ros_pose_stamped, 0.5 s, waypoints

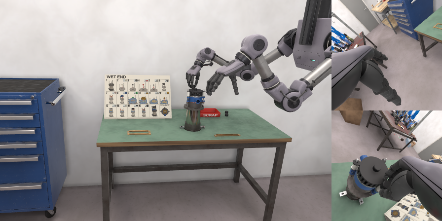R 586 -409 287, 0 -1 -100, 70 71 0, 23, tips 15 28 125, 22 66 125, 5 66 125, -11 40 66, -27 37 59. L 590 285 412, 0 0 -100, -100 0 0, 96, tips 15 12 123, 26 -105 124, 5 -106 125, -16 -106 122, -40 -102 103. Base. Camera 900 1314 653, -7 -95 -30, -100 6 4
right_pose: {position: {x: 0.5862, y: -0.4086, z: 0.2873}, orientation: {x: 0.380, y: 0.925, z: -0.004, w: 0.004}}
right_gripper: {position: 0.0229}
right_thumb: {thumb_x: 0.0154, thumb_y: 0.0281, thumb_z: 0.1245}
right_index: {index_x: 0.0222, index_y: 0.0662, index_z: 0.1252}
right_middle: {middle_x: 0.0050, middle_y: 0.0660, middle_z: 0.1249}
right_ring: {ring_x: -0.0113, ring_y: 0.0403, ring_z: 0.0656}
right_little: {little_x: -0.0270, little_y: 0.0372, little_z: 0.0592}
left_pose: {position: {x: 0.5896, y: 0.2850, z: 0.4122}, orientation: {x: -0.707, y: 0.707, z: 0.000, w: 0.000}}
left_gripper: {position: 0.0960}
left_thumb: {thumb_x: 0.0150, thumb_y: 0.0120, thumb_z: 0.1231}
left_index: {index_x: 0.0259, index_y: -0.1055, index_z: 0.1244}
left_middle: {middle_x: 0.0050, middle_y: -0.1062, middle_z: 0.1253}
left_ring: {ring_x: -0.0161, ring_y: -0.1063, ring_z: 0.1217}
left_little: {little_x: -0.0397, little_y: -0.1020, little_z: 0.1032}
base: {forward: 0.0000, left: 0.0000, turn_left: 0.000}

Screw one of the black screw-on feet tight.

right_pose: {position: {x: 0.5862, y: -0.4086, z: 0.2893}, orientation: {x: 0.331, y: 0.943, z: -0.001, w: 0.001}}
right_gripper: {position: 0.0046}
right_thumb: {thumb_x: 0.0158, thumb_y: 0.0401, thumb_z: 0.1212}
right_index: {index_x: 0.0221, index_y: 0.0624, index_z: 0.1238}
right_middle: {middle_x: 0.0050, middle_y: 0.0625, middle_z: 0.1237}
right_ring: {ring_x: -0.0113, ring_y: 0.0403, ring_z: 0.0633}
right_little: {little_x: -0.0270, little_y: 0.0377, little_z: 0.0569}
left_pose: {position: {x: 0.5897, y: 0.2848, z: 0.4129}, orientation: {x: -0.707, y: 0.707, z: 0.000, w: 0.000}}
left_index: {index_x: 0.0259, index_y: -0.1054, index_z: 0.1244}
base: {forward: 0.0004, left: 0.0000, turn_left: 0.000}
